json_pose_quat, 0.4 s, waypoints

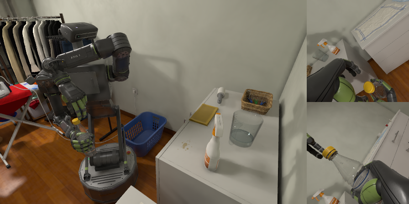R 419 59 45, 32 93 19, 93 -35 13, 10, tips 17 32 122, 21 64 123, 5 51 121, -12 58 121, -28 62 109. L 406 26 188, -1 0 -100, -71 -71 0, 59, tips 15 -10 125, 24 -83 126, 6 -84 125, -10 -40 66, -21 -39 60. Camera 1033 276 562, -86 13 -49, 17 99 -3
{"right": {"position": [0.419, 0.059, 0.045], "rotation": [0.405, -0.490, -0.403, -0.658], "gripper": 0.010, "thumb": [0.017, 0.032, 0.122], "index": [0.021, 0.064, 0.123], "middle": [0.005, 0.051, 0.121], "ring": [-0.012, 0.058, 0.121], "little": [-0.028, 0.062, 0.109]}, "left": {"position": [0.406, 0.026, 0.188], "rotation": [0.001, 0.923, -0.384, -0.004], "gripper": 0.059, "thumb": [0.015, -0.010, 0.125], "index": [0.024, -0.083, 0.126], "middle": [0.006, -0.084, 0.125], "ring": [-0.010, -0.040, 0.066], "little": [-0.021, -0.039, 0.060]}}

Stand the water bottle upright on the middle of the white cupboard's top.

{"right": {"rotation": [0.405, -0.491, -0.404, -0.657], "gripper": 0.000, "thumb": [0.017, 0.060, 0.111], "index": [0.020, 0.051, 0.120], "middle": [0.004, 0.048, 0.119], "little": [-0.028, 0.058, 0.108]}, "left": {"position": [0.400, 0.026, 0.186], "rotation": [0.001, 0.995, -0.104, 0.001], "thumb": [0.014, -0.010, 0.124], "middle": [0.005, -0.084, 0.125], "ring": [-0.010, -0.040, 0.065]}}
